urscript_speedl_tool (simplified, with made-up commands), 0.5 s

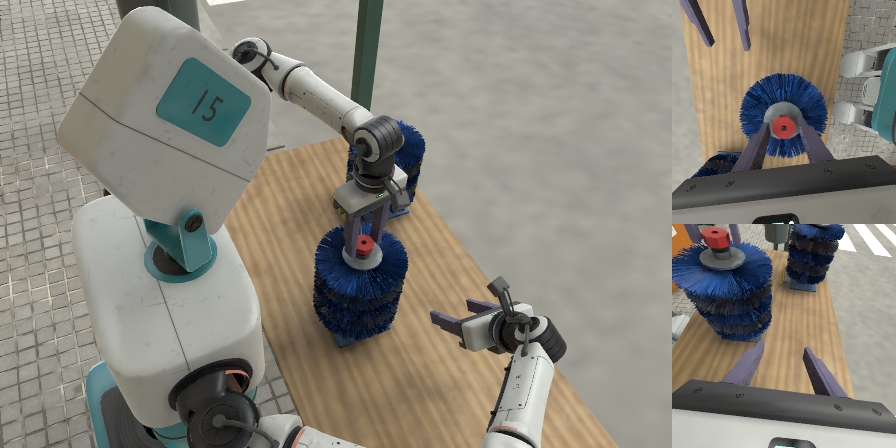R 286 911 597, -26 71 65, 93 0 37, 72. L 98 815 686, 0 100 0, -81 0 -59, 52. Base. Camera 1078, 4 74 67, 100 -6 0

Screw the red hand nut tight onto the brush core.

right: speedl(in_tool([0.000, 0.000, 0.000, 0.00, 0.00, 0.00]), a=5)
right: rq_move(112)
left: speedl(in_tool([0.001, 0.000, -0.001, 0.00, 0.00, -2.07]), a=5)
left: rq_move(151)
set_base([0.000, 0.000, 0.000])
